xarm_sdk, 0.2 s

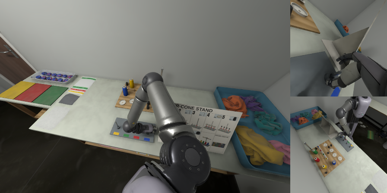R 267 -273 40, -13 -17 -98, -58 -79 22, 59, tips 13 4 104, 20 75 106, 5 75 105, -8 34 55. Base. Head -45 49. Camera 102 -55 717, 47 -47 -75, -71 -70 0
arm.set_servo_cartesian([266.6, -273.0, 39.8, 167.3, 0.4, -36.3])
arm.set_gripper_position(618)
arm.move_thumb(13.0, 3.8, 104.0)
arm.move_index(20.4, 75.1, 105.8)
arm.move_middle(5.1, 74.8, 105.1)
arm.move_ring(-8.1, 33.6, 55.3)
base.move(0.0, 0.0, 0.0)
head.move(-45.3, 48.7)

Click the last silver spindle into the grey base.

arm.set_servo_cartesian([266.2, -273.7, 40.0, 166.6, 0.4, -36.3])
arm.set_gripper_position(594)
arm.move_thumb(12.4, 6.7, 104.6)
arm.move_index(19.9, 74.1, 105.3)
arm.move_middle(5.1, 72.8, 105.0)
arm.move_ring(-8.1, 33.6, 55.4)
base.move(0.1, 0.1, 0.0)
